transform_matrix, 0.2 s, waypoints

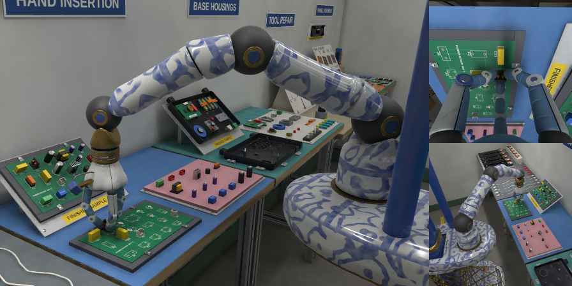R 476 429 25, 0 0 -100, 94 -34 0, 16, tips 0 -16 146, 14 8 146, -14 7 146. Base. Camera -248 958 510, 60 -74 -31, -77 -64 5
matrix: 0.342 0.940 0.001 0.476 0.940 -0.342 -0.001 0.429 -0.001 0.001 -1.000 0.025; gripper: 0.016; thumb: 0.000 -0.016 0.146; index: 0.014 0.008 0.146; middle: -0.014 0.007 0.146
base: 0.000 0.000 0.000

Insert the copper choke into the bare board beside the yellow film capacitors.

matrix: 0.342 0.940 0.000 0.476 0.940 -0.342 -0.001 0.428 -0.001 0.001 -1.000 0.023; gripper: 0.001; thumb: 0.000 -0.014 0.145; index: 0.011 0.006 0.144; middle: -0.010 0.006 0.144
